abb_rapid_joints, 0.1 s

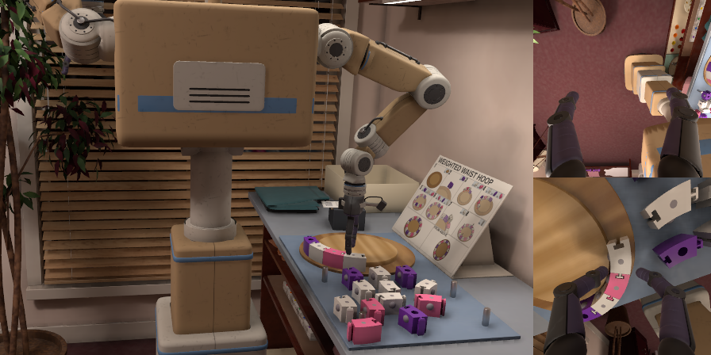R joints 10 76 -80 120 -28 -41 -44, 87 -398 843, -1 0 -100, -87 49 1, 41, tips 0 -29 146, 0 28 146. L joints 147 40 -112 121 -84 44 -105, 298 280 1288, 0 0 -100, 0 -100 0, 126, tips 0 75 146, 0 -74 147. Torso joints 664. Base. Camera -1326 162 1390, 95 -21 -23, -21 -98 4
T_ROB_R: MoveAbsJ [9.8,76.4,-79.5,120.0,-27.6,-40.8,-44.4], vmax, fine, tool0;
T_ROB_R: g_MoveTo 40.6;
T_ROB_R: Set_thumb [0.0,-28.8,145.7];
T_ROB_R: Set_index [0.0,28.4,146.4];
T_ROB_L: MoveAbsJ [146.6,40.2,-112.3,121.0,-83.6,44.1,-105.3], vmax, fine, tool0;
T_ROB_L: g_MoveTo 126.1;
T_ROB_L: Set_thumb [0.0,74.6,146.0];
T_ROB_L: Set_index [0.0,-74.0,146.6];
Set_torso [664.0];
Set_base [0.0,0.0,0.0];

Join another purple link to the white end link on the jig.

T_ROB_R: MoveAbsJ [4.2,82.2,-82.0,126.3,-17.3,-43.0,-44.6], vmax, fine, tool0;
T_ROB_R: g_MoveTo 40.7;
T_ROB_R: Set_thumb [0.0,-28.5,145.7];
T_ROB_R: Set_index [0.0,27.8,146.4];
T_ROB_L: MoveAbsJ [146.6,40.3,-112.2,121.1,-83.6,44.1,-105.2], vmax, fine, tool0;
